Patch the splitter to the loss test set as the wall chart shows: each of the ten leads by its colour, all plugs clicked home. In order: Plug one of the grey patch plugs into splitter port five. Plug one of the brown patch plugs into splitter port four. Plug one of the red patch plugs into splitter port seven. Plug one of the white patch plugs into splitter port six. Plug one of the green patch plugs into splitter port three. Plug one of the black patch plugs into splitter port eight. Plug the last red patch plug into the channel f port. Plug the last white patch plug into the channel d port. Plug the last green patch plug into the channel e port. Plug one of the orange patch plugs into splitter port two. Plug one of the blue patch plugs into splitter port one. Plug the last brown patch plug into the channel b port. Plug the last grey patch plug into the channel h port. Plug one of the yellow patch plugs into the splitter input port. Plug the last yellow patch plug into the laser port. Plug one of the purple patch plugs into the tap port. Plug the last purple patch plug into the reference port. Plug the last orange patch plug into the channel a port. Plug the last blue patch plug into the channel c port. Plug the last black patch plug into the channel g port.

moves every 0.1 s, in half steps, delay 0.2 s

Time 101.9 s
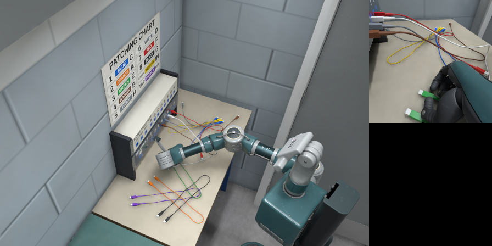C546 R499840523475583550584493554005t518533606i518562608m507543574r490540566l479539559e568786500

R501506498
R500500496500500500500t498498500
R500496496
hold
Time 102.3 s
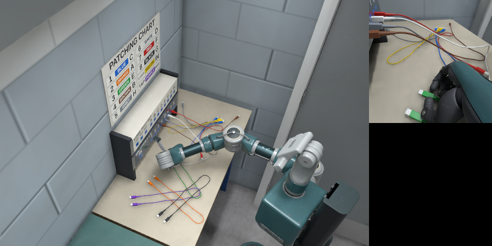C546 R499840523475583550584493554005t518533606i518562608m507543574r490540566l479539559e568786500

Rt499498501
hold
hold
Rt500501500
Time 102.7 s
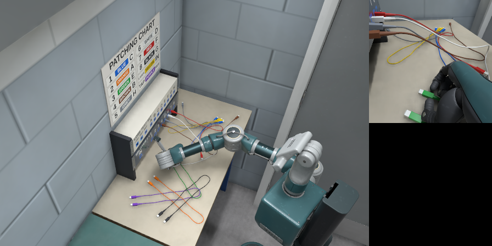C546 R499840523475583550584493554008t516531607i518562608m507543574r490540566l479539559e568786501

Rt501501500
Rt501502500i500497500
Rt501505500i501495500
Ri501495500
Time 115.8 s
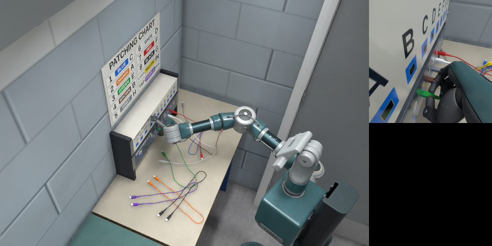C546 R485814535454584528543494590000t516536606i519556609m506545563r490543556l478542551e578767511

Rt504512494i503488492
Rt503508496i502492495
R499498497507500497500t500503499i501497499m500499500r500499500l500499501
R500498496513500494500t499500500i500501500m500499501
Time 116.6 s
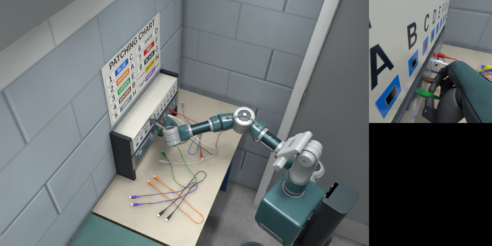C546 R485814535457584534542486590002t517534606i518558609m506545563r490543555l477542551e576767509

R512482491t500498500m500500501r500500501l501500501
R522468478500498500500m500499505r500499503l501498503
R525462454500488500500t500501500m500498507r500498507l501497504
R523470427499478502500m500499507r500500505l500499504
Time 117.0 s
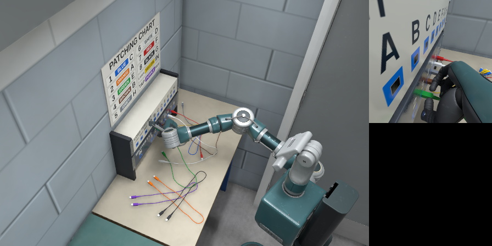C546 R486813535459583537542482589007t517531606i518561608m506545563r490543556l478542551e576766509

R516484407497468501500m500500506r500500503l501500503
R509498396497460501500m500501504r500500502l501500502
R506504394497458501500r500500502
R505506391497458501500m500500502r500500502l500500502
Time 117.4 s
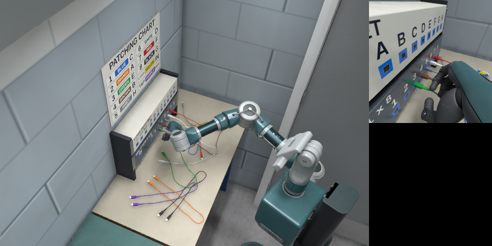C546 R490807518452583527525483595006t517532606i518562608m506543572r490542562l478540556e583760514

R505508391496458500500r500500502l500500502
R507510392496458500500
R506514394496458500500l500500501
R505520395497458501500r500499501
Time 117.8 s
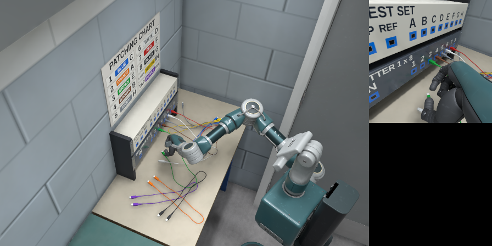C546 R491808495446584509495486599006t517532606i518562608m506543574r490541564l479539558e584759514

R505528395498460499500
R507530396497460498500r500499501
R505532395497460498500
R506532398496460500500
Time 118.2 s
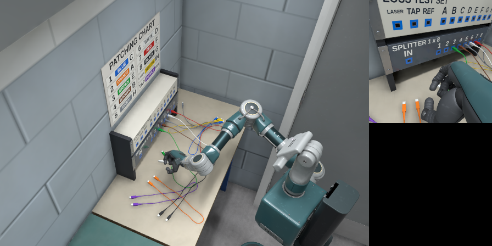C546 R492813472446584491466488593006t517532606i518562608m506543574r490540566l478539559e581761512

R506536398496460500500
R505536403497460498500
R503548422498468499500
R503560448498480499500
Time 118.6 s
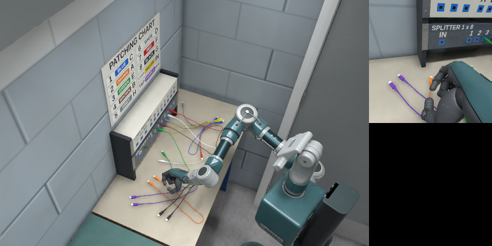C546 R494820450452584474440490579006t517532606i518562608m506543575r490540566l478539559e576765509

R502556473
R501542491500496500500
R501522498
hold
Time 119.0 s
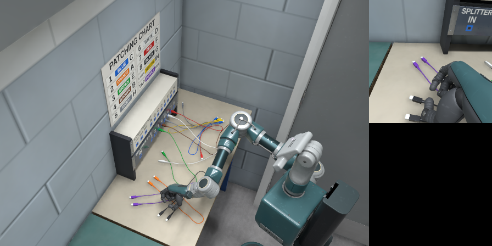C546 R494830440456584467430492571006t517532606i518562608m506543575r490540566l478539559e573771507

hold
hold
R484514488499500502500
R467526480499498502500e483542482
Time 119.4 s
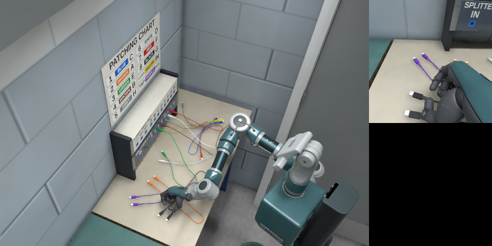C546 R494833440457584467430492571006t517532606i518562608m506543575r490540566l478539559e573773507

R471534482
R486530492500498500500e498558496
R498518496e506548506
hold
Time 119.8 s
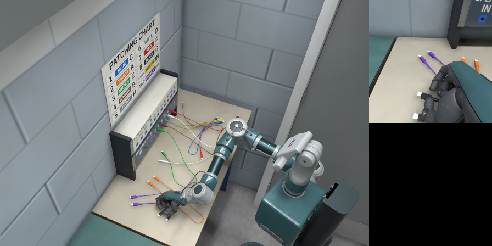C546 R489839437457583466429492570006t517532606i518562608m506543575r490540566l478539559e570779504

hold
hold
Rt499502500i500497499
Rt499505500i500495499
Ri500495500
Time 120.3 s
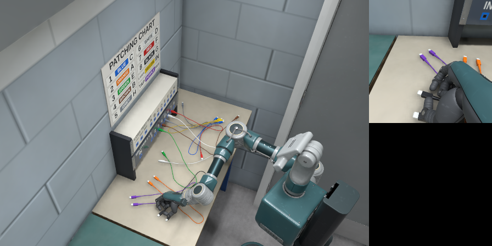C546 R489840437457583465428492569006t519532606i518562608m506543575r490540566l478539559e571785505

Ri501495500
Ri501495500
Rt498500500i500497500
Rt499500499i500498499m500500499
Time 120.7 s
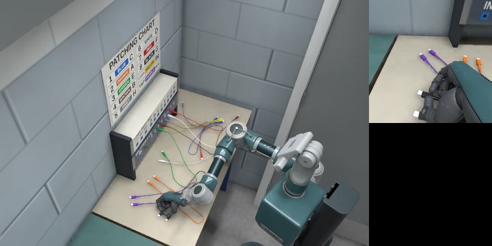C546 R489840437457583465428492569000t519536607i519557608m506543575r490540566l478539559e571785505

Rt499503497i500496497m500500497r500500497l501500498
hold
Rt499505498i501495497m500500497r500500497l501501497
Rm500500497r500500497
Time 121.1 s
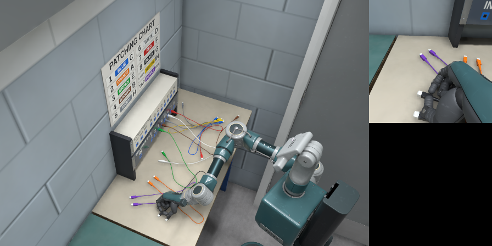C546 R489840437457583465429492569000t519535606i519555608m507543573r490540564l479539558e571785505

Rm500500497r500500497l501500498
Rm500500497r500500497l500500498
R500502500t499506497i501494497m500500497r500500497l500500498
R497496501m500500497l500500498e502508501
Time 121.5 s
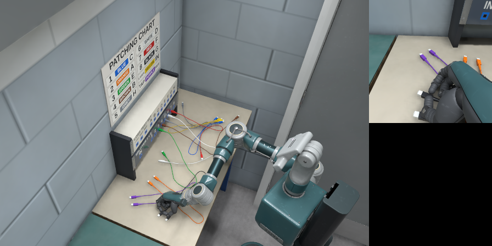C546 R489840437457583465429492569000t519535606i519555608m507544569r490540561l479540556e571785505

R495490504t499507497m500500497r500501497l500501498e506512506
R489490510t499506497m500500497l500501498
R487498513t500504498i501496498m500501498
R489508510m500501500r499502500
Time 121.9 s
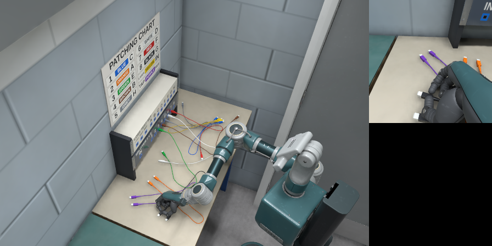C546 R488839438457583466429492569000t518535606i519555608m507544565r490541558l479541553e572786506

R495514504i501497498m500500502r499501501l500500501
R499510502r500501502
Rt500504499i500496498l500500502
Rl501500501
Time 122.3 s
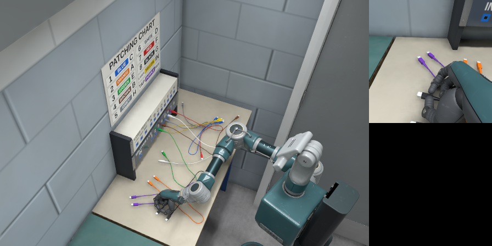C546 R486840440457583466428492569000t518535606i519555608m507544565r490542558l478541552e572787506

Rt500505498i501495498m500501499r500500499l501500500
R501500498i501494497m500501498r500500498l500500498
Rr500501498
Rm500500498r499501498l500501498
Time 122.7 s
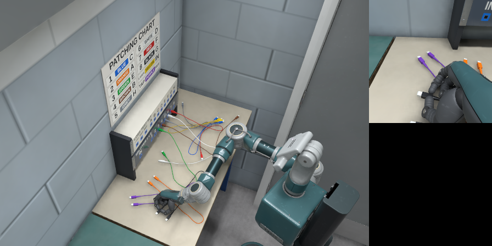C546 R486840440457583466429492569000t518535606i519555608m507545565r490542558l479541553e572787506

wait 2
Rt500504498i501496498m500500501r500499501l501499501
Rt500501499i500501499m500499506l501499504
Rt499499500i499505500m500498508r501497506l501498507
Rt499498500i499506500m500500506r500498508l500499504
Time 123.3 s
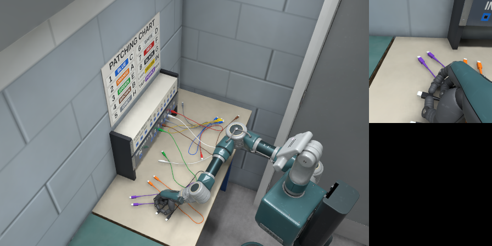C546 R486840440457583466429492569000t518535606i519555608m507545564r490542557l478541551e572787506

Rm499501504
Rm499501503r500501503l500500502
R501500498r500500502
R500504500m500500502
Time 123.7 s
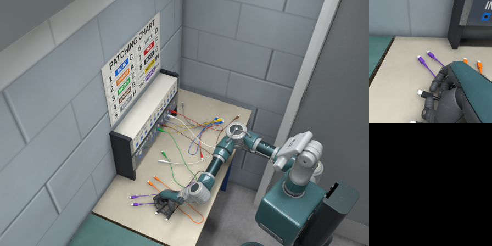C546 R486840440457583466429492569004t517533606i518561608m507544571r490540564l478540557e572787506

Rr500500501l500500501
hold
Rm500500501l500499501
hold
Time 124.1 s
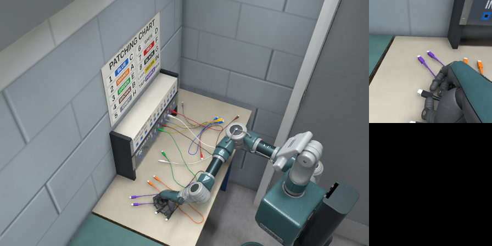C546 R486841440457583466429492569005t517533606i518562608m506544573r490540566l478540559e572787506

hold
R501500498l501500500
R501502498
hold
hold
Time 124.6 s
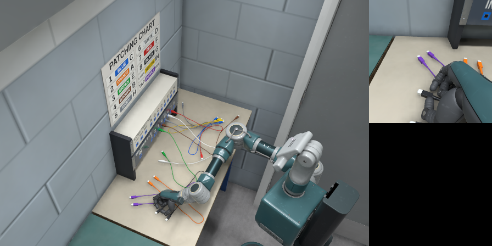C546 R486841440457583466429492570005t517533606i518562608m506544574r490540566l479539559e572787506

R501502498
hold
Rt500500501
hold
Rt500501501i500498500
Rt500504500i501494499
hold
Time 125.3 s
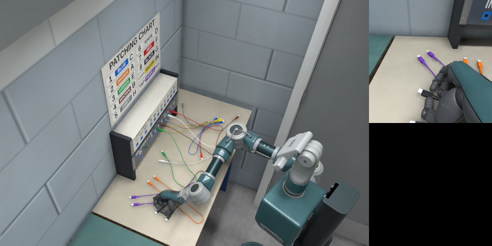C546 R486841440457583466429492569005t518533606i518562608m506544574r490540566l479539559e572787506

Ri501495500
Rt499500499i500498499
Rt500503498i501495497m500500498r500500497l500500498
Rt500507496i501492495m500500497
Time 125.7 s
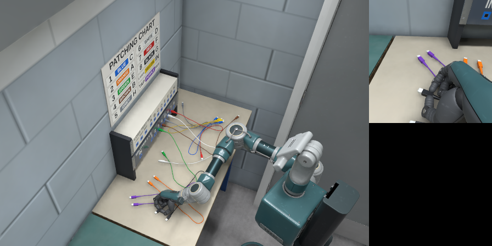C546 R486841440457583466429492569000t518536606i519558609m506544574r490540566l479539559e572787506

Rt500505498i501494497m500500497r500500497l501500497
Rt500503499i501497499m500500497r500500497
Rm500500497r500500497l501501498
Ri501496498m500500497r500500497l500500498
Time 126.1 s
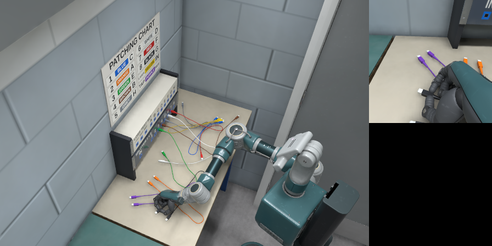C546 R486841440457583466429492570000t518536606i519557608m506544571r490540563l479539557e572788506

Rm500500497r500500497l500500498
Rm500500497l500501498
Rr500501498
R501498498t500505498i500494497m500501498l500501499
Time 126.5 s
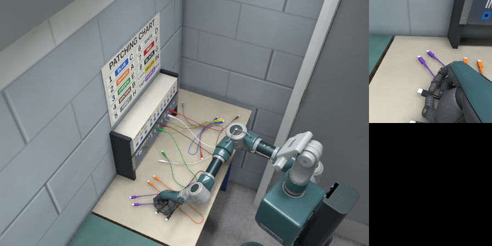C546 R486841440457583466429492569000t518536606i519557608m506544567r490540560l479539554e572788506

R501494498m500501498r500501498l500501499
R501480498t500506497i501494497m500501498l500501498
R501460498m500500498r499501498
R504442509500504500500
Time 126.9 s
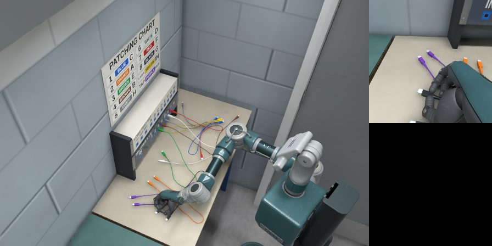C546 R486841440457583466429492569000t518536606i518557608m506545565r490541558l479541553e572787506

R508430528500508500500r499501499
R514434558500516500500
R519454584499522497500
R524468599498526496500
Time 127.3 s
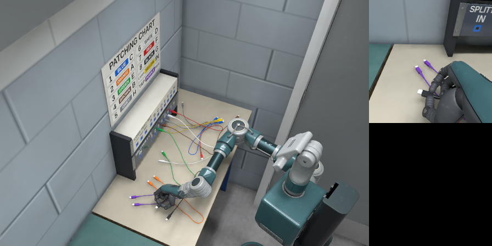C546 R487828445455583468432492573000t517536606i519557608m506545563r490542556l478542551e575779510

R526472604497528498500r500501499
R524472603498530499500
R524472603499530497500
R525472602498528496500t501507497i501493496
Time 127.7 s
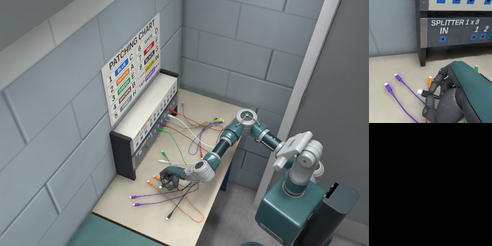C546 R491821463452584474445494583000t517536606i519557608m506545563r490542556l478542551e583775517

R525472602497528498500t501506498i501493497
R524474603498530499500
R524476603498530499500t501506497
R524480603497530498500
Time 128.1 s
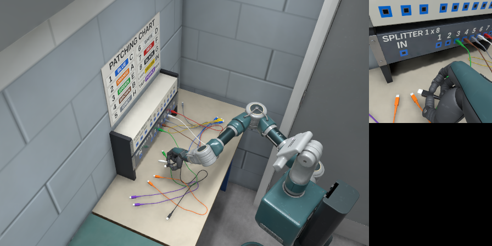C546 R497815489448584484466497594000t517536606i518557608m506545563r490543556l478542551e596771526

R523482605497530498500
R523486605498530499500
R525492606498530499500
R525496606498530499500
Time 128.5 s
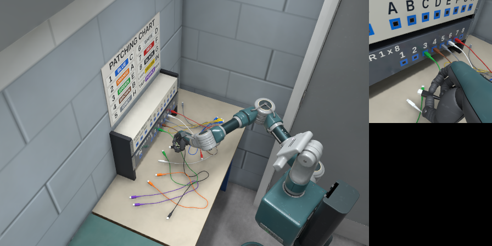C546 R502811509447584492485499599000t517536606i518556608m506545563r490543556l478542551e603770529

R523496605498530499500
R523496605497530501500
R525496606496530500500
R526496604496530500500
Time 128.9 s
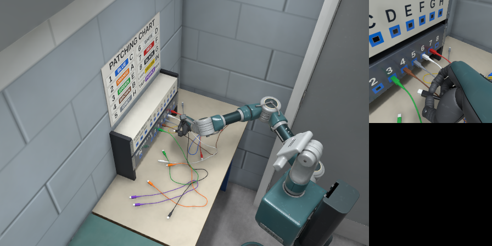C546 R507810536447585504510501600000t518536606i518556608m506545563r490543556l478542551e611771532

R525496606497530501500
R519500600500528500500
R508506591500524500500
R494514569500518500500t501508496i502492495
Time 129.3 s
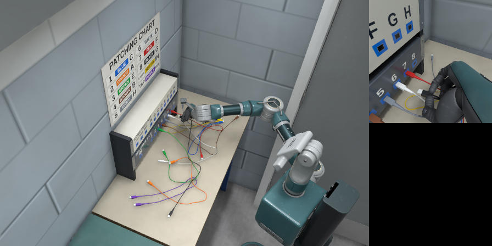C546 R512810557448585511529505596000t518536606i518556608m506545563r490543556l478542551e613771533

R482520538t501509495i502491494
R480518514500502500500t501511494i502490493
Rt501509495i502491495
Rt500506497i501494497
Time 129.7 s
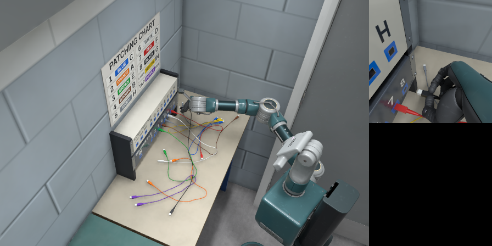C546 R511813573450585517541505591000t518536606i519556608m506545563r490543556l478542551e607773531

hold
hold
Rt501506497i501494496
hold
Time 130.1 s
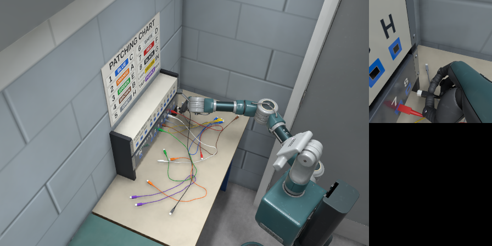C546 R510814573450585517541505591000t517536606i519556608m506545563r490543556l478542551e607773531

R498498496
hold
hold
hold
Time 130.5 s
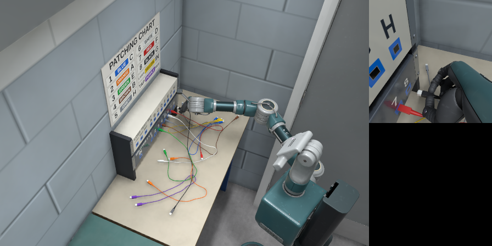C546 R510814573450585517541505591000t517536606i519556608m506545563r490543556l478542551e607773531

hold
hold
R500498496
hold
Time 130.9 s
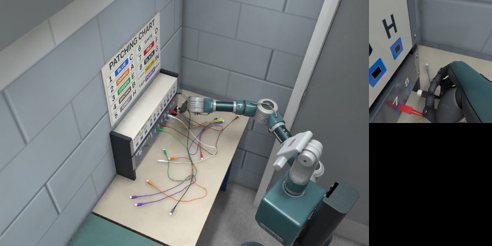C546 R510814573450585517541505591000t517536606i519556608m506545563r490543556l478542551e606773531

hold
hold
hold
hold
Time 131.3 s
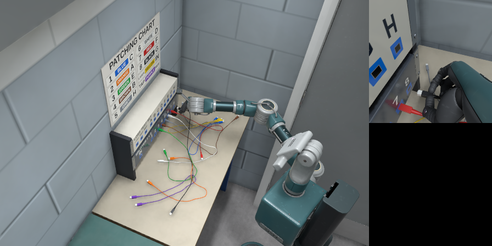C546 R510814573450585517541505591000t517536606i519556608m506545563r490543556l478542551e606773531

hold
hold
hold
hold
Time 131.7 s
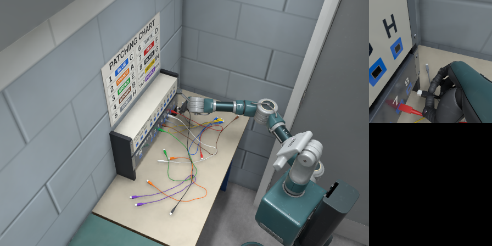C546 R510814573450585517541505591000t517536606i519556608m506545563r490543556l478542551e606773531

hold
hold
hold
hold
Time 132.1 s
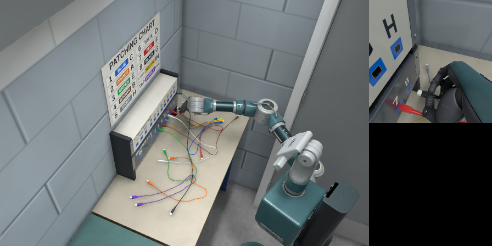C546 R510814573450585517541505591000t517536606i519556608m506545563r490543556l478542551e606773531

hold
hold
hold
hold
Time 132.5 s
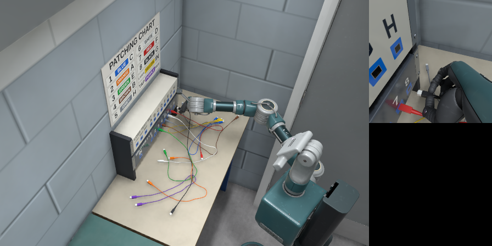C546 R510814573450585517541505591000t517536606i519556608m506545563r490543556l478542551e606773531

hold
hold
hold
hold
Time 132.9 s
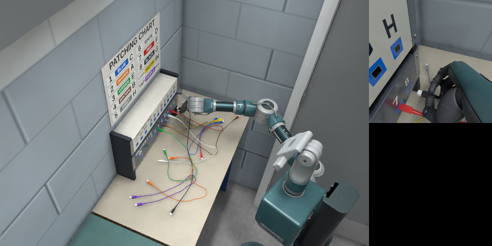C546 R510814573450585517541505591000t517536606i519556608m506545563r490543556l478542551e606773531

hold
hold
hold
hold
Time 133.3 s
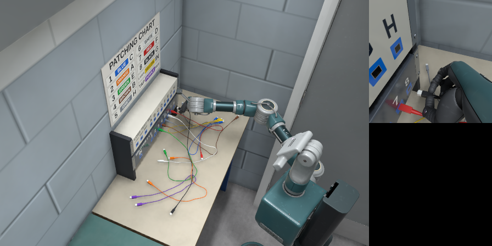C546 R510814573450585517541505591000t517536606i519556608m506545563r490543556l478542551e606773531

hold
hold
hold
hold
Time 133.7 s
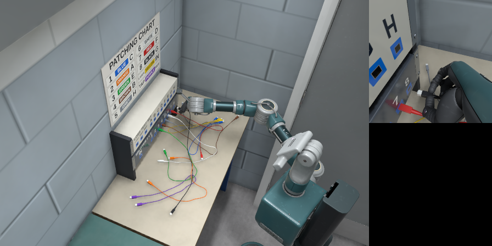C546 R510814573450585517541505591000t517536606i519556608m506545563r490543556l478542551e606773531

hold
Rt502506497
hold
hold
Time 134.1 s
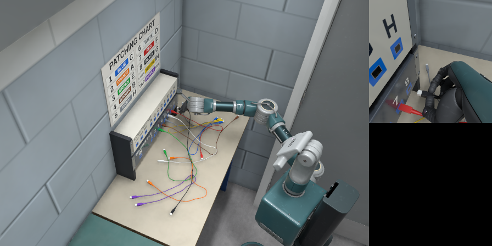C546 R510814573450585517541505591000t517536606i519556608m506545563r490543556l478542551e606773531

hold
hold
hold
R493500503504502498500
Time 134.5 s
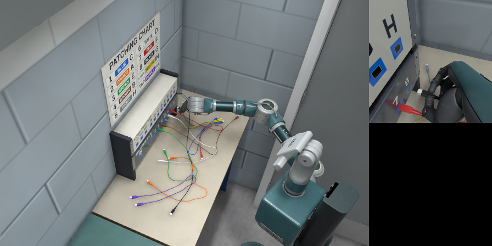C546 R510814573450585517541505591000t518535606i519556608m506545563r490543556l478542551e606773531

R486502508506502494500
R482504506
R486502503502500497500
R493500500
